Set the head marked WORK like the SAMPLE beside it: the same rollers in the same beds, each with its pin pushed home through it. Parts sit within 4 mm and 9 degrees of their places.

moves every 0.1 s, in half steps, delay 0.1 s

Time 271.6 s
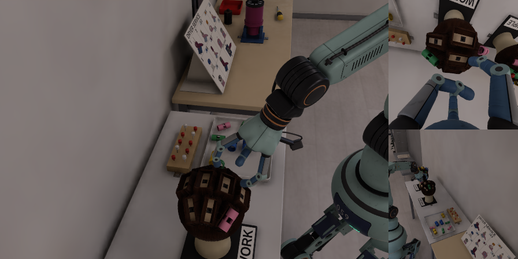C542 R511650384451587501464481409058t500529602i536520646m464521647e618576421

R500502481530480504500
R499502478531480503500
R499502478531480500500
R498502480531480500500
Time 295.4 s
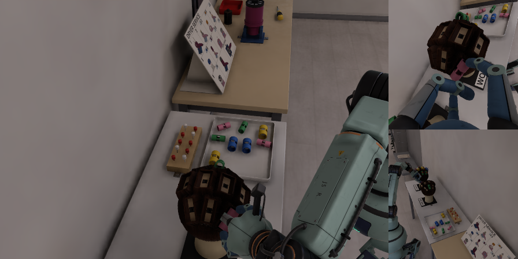C542 R505664360464554576572568486051t500529602i531518647m468519647e579602378

hold
hold
R501500498504496505500
R503502499507494507500
R503502499506496506500
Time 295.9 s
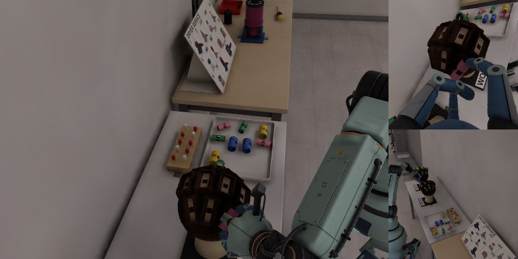C542 R505664360461551577571570490051t500529602i531518647m468519647e579601377

R500502500
hold
hold
hold
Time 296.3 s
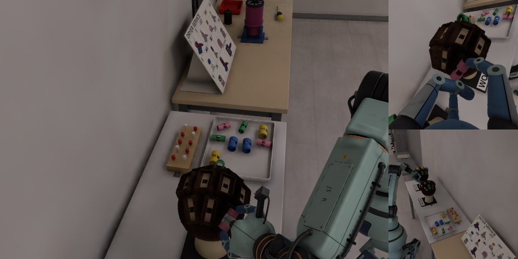C542 R505665360460550577570571491051t500529602i531518647m468519647e580601377

Ri504502500m496502500
hold
Ri504502500m496502500
hold
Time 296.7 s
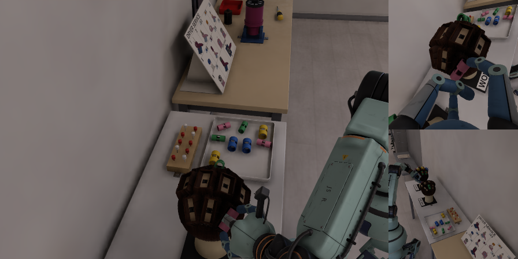C542 R505665360460550577570571491056t500529602i534520647m465520647e580601377

hold
hold
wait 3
R505490489
R512480477497502501500
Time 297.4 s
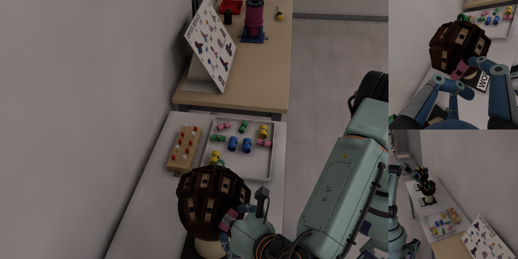C542 R506664359460550577570571491058t500529602i535521647m464521647e580602377

R516468470491506506500
R519456474486510510500
R519446493482514515500
R517444515477518519500
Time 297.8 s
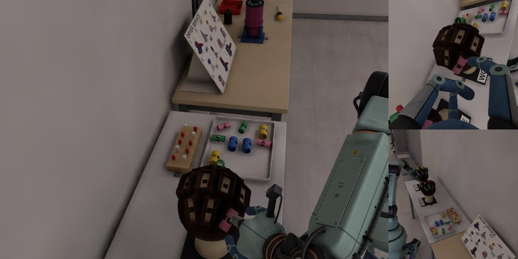C542 R510653355461555574561575476058t500529602i535521647m464521647e582599378

R510450541474522519500
R505462560472526518500
R502474569472526518500
R498484572474526519500
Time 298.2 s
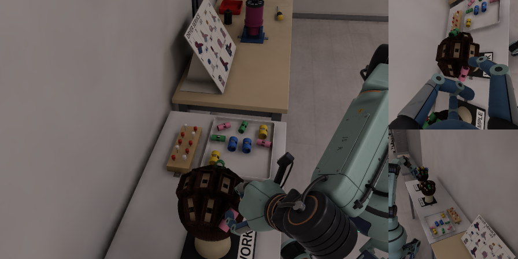C542 R511646366466564569546576453058t500529602i535521647m464521647e587590389

R498492572474528519500
R497498569472530518500
R495504570473530516500
R495508570474532515500
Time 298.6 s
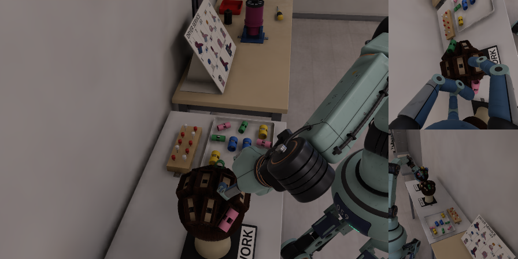C542 R510646383471574561519567429058t500529602i535521647m464521647e592584401

R496510563476532516500
R496512563476532516500
R495514561477532514500
R494518562475534513500
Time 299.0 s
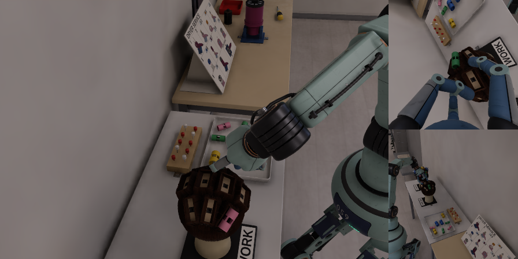C542 R510649395476580555496556417058t500529602i535521647m464521647e596581408

R494520560478534512500
R494522560478536512500
R496522556479536511500
R495524558479536511500
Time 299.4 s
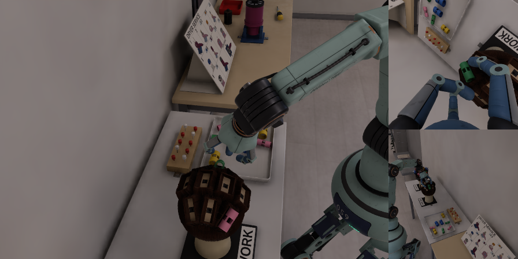C542 R509654408483587546468540414058t500529602i535521647m464521647e599580412

R493526557479536511500
R494528555480536509500
R495528553481538507500
R494530555482538506500
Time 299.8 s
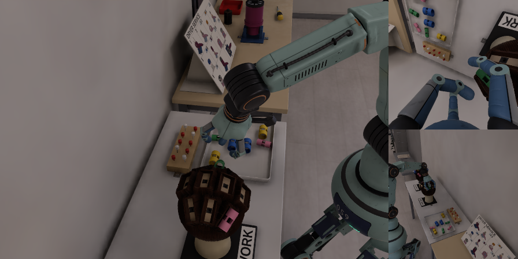C542 R508661422489593536439522424058t500529602i535521647m464521647e598580414

R494532555483538504500
R494534555483540504500
R495536553483540504500
R495538553485540502500
